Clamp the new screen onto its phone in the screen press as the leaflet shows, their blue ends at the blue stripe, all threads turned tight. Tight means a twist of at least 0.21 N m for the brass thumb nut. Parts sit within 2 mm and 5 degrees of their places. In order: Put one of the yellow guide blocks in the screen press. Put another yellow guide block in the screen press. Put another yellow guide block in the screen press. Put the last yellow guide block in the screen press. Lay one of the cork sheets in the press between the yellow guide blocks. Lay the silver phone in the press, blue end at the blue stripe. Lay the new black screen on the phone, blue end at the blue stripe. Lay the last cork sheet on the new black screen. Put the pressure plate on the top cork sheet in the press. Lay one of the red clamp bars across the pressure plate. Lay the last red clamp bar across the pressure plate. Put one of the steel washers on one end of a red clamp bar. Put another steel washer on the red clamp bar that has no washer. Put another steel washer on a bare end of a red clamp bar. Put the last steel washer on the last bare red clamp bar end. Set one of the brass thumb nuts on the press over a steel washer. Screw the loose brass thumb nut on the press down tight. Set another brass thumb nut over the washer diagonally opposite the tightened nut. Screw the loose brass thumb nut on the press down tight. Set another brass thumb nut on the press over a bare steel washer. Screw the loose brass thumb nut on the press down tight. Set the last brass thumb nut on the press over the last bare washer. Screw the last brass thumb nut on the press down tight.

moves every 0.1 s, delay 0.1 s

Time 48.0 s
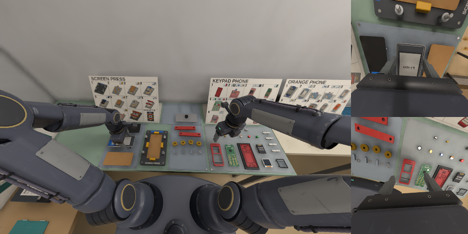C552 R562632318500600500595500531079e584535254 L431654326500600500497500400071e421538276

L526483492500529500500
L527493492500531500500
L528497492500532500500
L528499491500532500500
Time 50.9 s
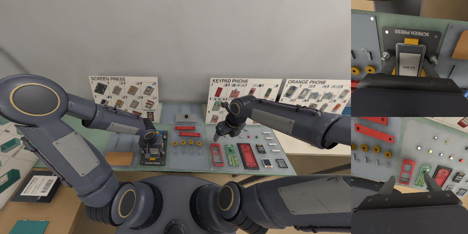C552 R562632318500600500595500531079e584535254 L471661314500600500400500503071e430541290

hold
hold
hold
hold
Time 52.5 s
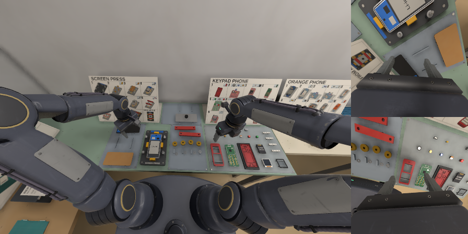C552 R562632318500600500595500531079e584535254 L436646340500600500450500413081e421539279

L456504530500462500500
L459511528500465500500
L469517521500473501500
L485520510501486501500
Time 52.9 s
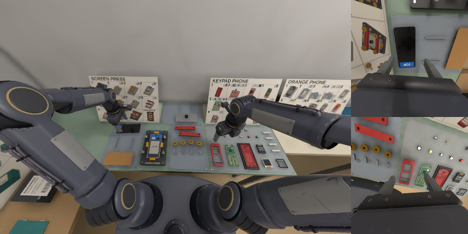C552 R562632318500600500595500531079e584535254 L420649351501600499495499400081e419543287

L496516503501495500500
L499508500
hold
hold
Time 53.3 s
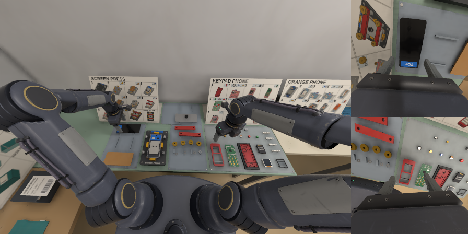C552 R562632318500600500595500531079e584535254 L418655352501600500504499400081e418547292

hold
hold
L501509498
L501518498500501501500
L501520498
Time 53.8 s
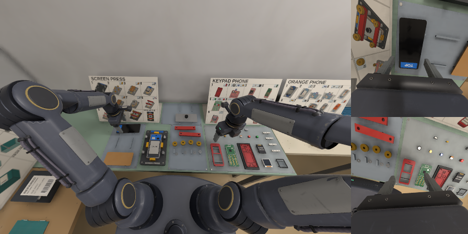C552 R562632318500600500595500531079e584535254 L418658352500600499503499400081e418547293

L501515499
L500508499
hold
hold
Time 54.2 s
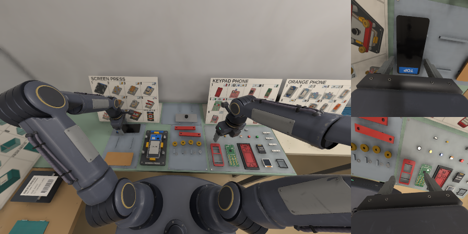C552 R562632318500600500595500531079e584535254 L418663352500600499503499400081e418550296

hold
L501500500501500500460
L501500500501500500460
L500499499500500500460
L500499498500500500460
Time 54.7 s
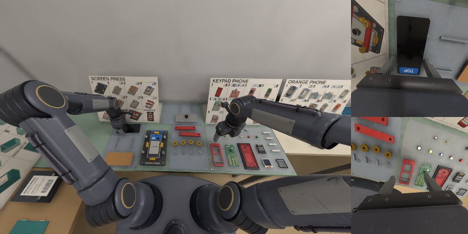C552 R562632318500600500595500531079e584535254 L418663352500600500503500400070e418550296

L500499499500500500490
L500499499500500500490
L500493499500500500490
L501481499
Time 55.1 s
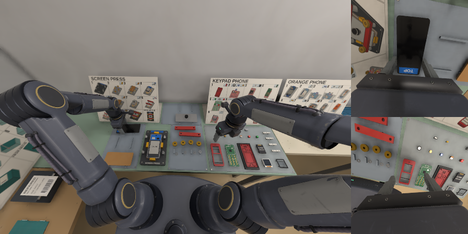C552 R562632318500600500595500531079e584535254 L418663352500600500503500400067e418549295

L507470497500506500500
L517464492500515500500
L527471487500523500500
L534484484500528500500
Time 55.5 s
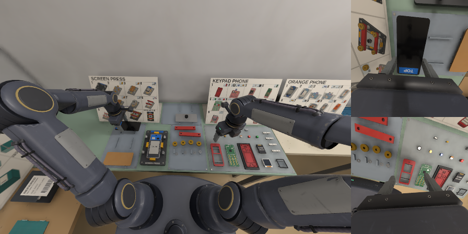C552 R562632318500600500595500531079e584535254 L423651350499600500488500401067e419545289

L536494483499531500500
L536498483500532500500
L536499483500532500500
L537499482500532499500
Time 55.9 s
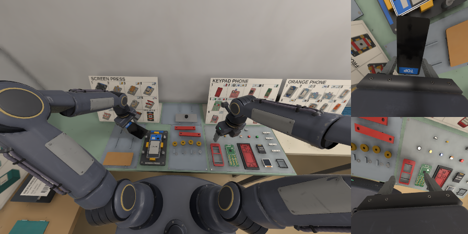C552 R562632318500600500595500531079e584535254 L438649343499600500445500417067e421541284

L537499483500532499500
L537500483500532500500
L536500483500531500500
L537499482500532500500
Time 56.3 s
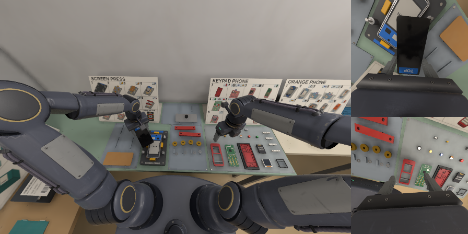C552 R562632318500600500595500531079e584535254 L454649336499600501413500451067e423540283

L536502483500531500500
L534507483500530500500
L527512487500524499500
L517517492500515499500
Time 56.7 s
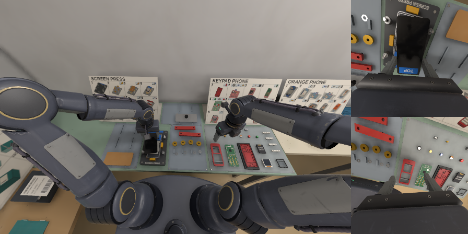C552 R562632318500600500595500531079e584535254 L468651329499600501400499495067e426540287

L507515496500506499500
L502507498500502500500
L500501499500500500500
L500499499
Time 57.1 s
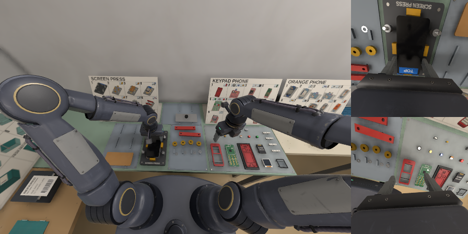C552 R562632318500600500595500531079e584535254 L471656328500600501400500504067e427542292

hold
L500500499
L500502499
L500505498
L500506498
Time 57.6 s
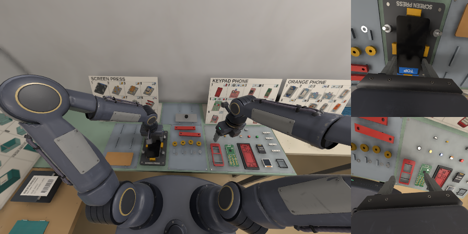C552 R562632318500600500595500531079e584535254 L472656328500600501400500503067e428543292

L500507499
L499506499
L499504499
hold
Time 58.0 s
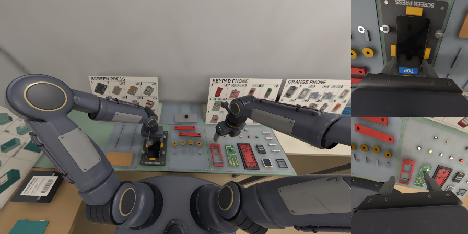C552 R562633318500600500595500531079e584535254 L471659327500600501400500503067e428544294

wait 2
L500499499499499500510
L500499499499499500508
L500500500500500500500
hold
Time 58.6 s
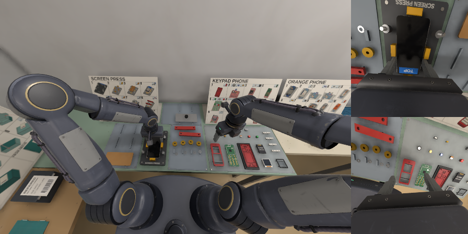C552 R562632318500600500595500531079e584535254 L471659327500600500400500503067e428544295

hold
hold
L500497499
L500494499
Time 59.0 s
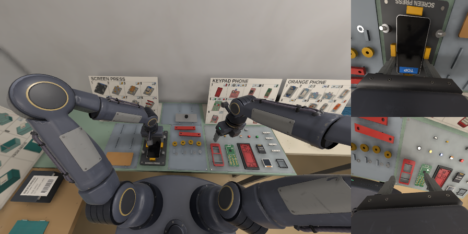C552 R562632318500600500595500531079e584535254 L471659328500600500400500503075e428544295

L500494499
hold
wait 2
L500499499500500500468
hold
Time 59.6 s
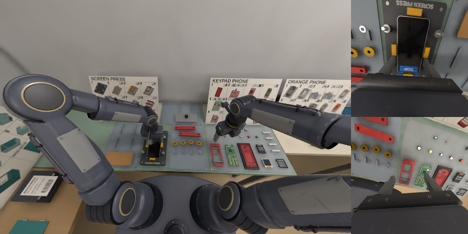C552 R562632318500600500595500531079e584535254 L472658328500600500400500503075e428543294

hold
hold
hold
hold
hold
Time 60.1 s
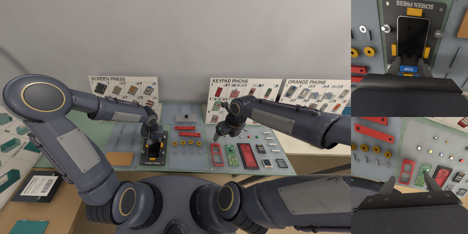C552 R562632318500600500595500531079e584535254 L472658328500600500400500503043e428543294

hold
L499501499
L499503499
L500504499
L500503499
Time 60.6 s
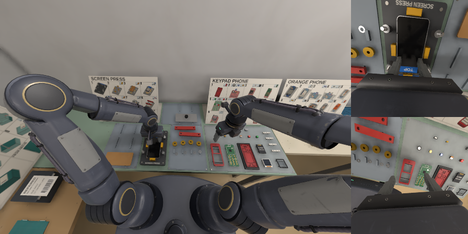C552 R562632318500600500595500531079e584535254 L471659328500600500400500503043e428544294

hold
hold
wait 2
L499489498500499500507
L496478497500497500500
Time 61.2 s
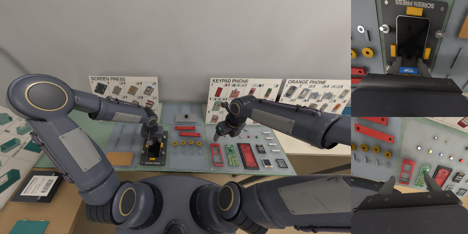C552 R562633318500600500595500531079e584535254 L471659327500600500400500503043e428544295

L486470493501489500500
L474471488500479500500
L463481483500471500500
L456492480500465500500
